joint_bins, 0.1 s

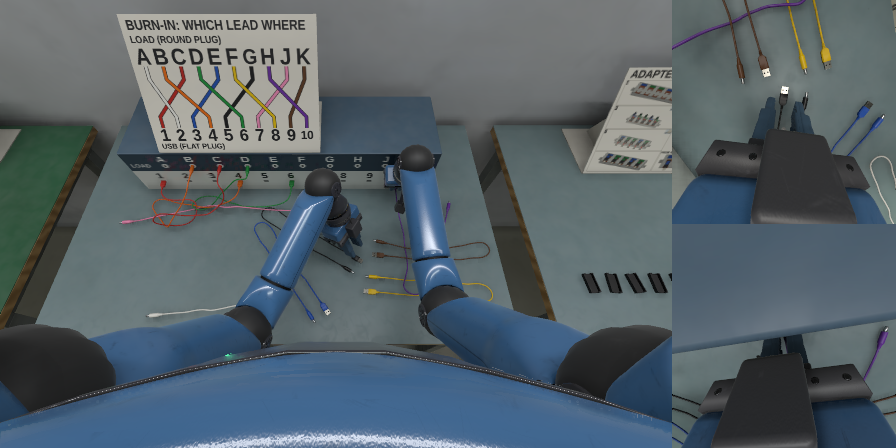R joints -5 17 87 -2 -82 5, 619 -173 57, 38 0 -93, 0 -100 0, 13. L joints -26 13 94 23 -108 -89, 421 -44 62, -20 -32 -93, -84 54 0, 26. Torso joints 696. Base. Head 0 62. Camera 94 0 803, 47 0 -88, 0 -100 0

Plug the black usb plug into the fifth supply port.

128 130 125 128 129 128 0 128 128 127 128 128 128 69 128 128 128 128 128 128
